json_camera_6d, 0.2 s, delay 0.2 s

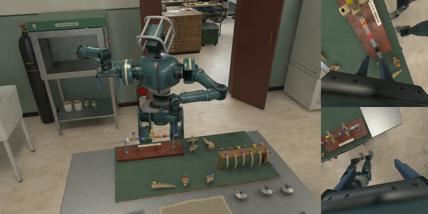R -320 -126 1611, 4 87 49, -100 2 4, 110. L 85 141 1589, 3 87 49, 53 -43 73, 28. Base. Camera 1079, -3 -87 -49
{"right": {"position": [-0.320, -0.126, 1.611], "rotation": [-0.024, 0.488, -0.872, -0.999, 0.020, 0.038], "gripper": 0.110}, "left": {"position": [0.085, 0.141, 1.589], "rotation": [-0.848, -0.236, 0.475, 0.529, -0.429, 0.732], "gripper": 0.028}, "base": [0.000, 0.000, 0.000]}

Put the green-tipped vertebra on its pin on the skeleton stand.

{"right": {"position": [-0.319, -0.127, 1.611], "rotation": [-0.024, 0.488, -0.872, -0.999, 0.019, 0.038], "gripper": 0.110}, "left": {"position": [0.190, 0.181, 1.620], "rotation": [-0.679, -0.341, 0.650, 0.734, -0.353, 0.581], "gripper": 0.028}, "base": [0.000, 0.000, 0.000]}
